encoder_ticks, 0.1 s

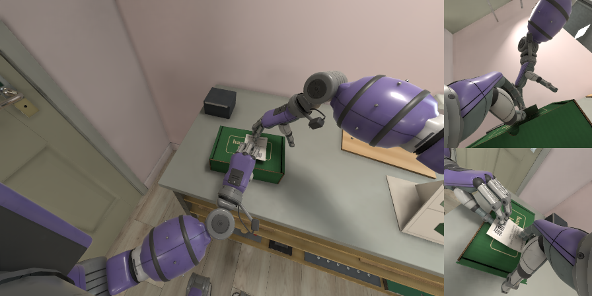R joints 96 26 -83 78 89 -63 -37, 535 -30 901, 2 -19 -98, 10 98 -19, 96, tips 15 -12 123, 21 106 124, 4 106 125, -13 106 121. L joints 16 18 -45 109 -98 -42 107, 456 18 906, 89 -16 -43, -45 -4 -89, 19, tips 15 -28 124, 21 -63 125, 4 -63 125, -13 -60 121. Torso joints 457. Base. Head 18 53. Camera 145 22 1335, 57 18 -80, 30 -95 0
3139,2344,1098,2938,3059,1328,1628,96,15,-12,123,21,106,124,4,106,125,-13,106,121,2228,2248,1541,3283,931,1569,3269,19,15,-28,124,21,-63,125,4,-63,125,-13,-60,121,457,0,0,2048,2250,2653

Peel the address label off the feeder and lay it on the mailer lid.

3140,2339,1093,2932,3056,1323,1630,96,15,-13,123,21,106,124,4,112,124,-13,106,122,2224,2249,1541,3292,934,1570,3262,31,15,-21,124,21,-66,126,4,-66,125,-13,-66,121,457,0,0,2048,2249,2653
